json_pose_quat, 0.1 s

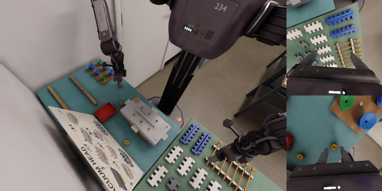R 264 -322 43, 0 0 -100, -87 -50 0, 40. L 401 329 182, 0 0 -100, -82 57 0, 110. Base. Camera 690 57 740, -51 -23 -83, -53 84 9
{"right": {"position": [0.264, -0.322, 0.043], "rotation": [0.001, -0.866, 0.500, 0.001], "gripper": 0.040}, "left": {"position": [0.401, 0.329, 0.182], "rotation": [0.000, 0.463, -0.887, 0.001], "gripper": 0.110}, "base": [0.000, 0.000, 0.000]}

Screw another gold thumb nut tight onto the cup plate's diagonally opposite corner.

{"right": {"position": [0.264, -0.322, 0.039]}}
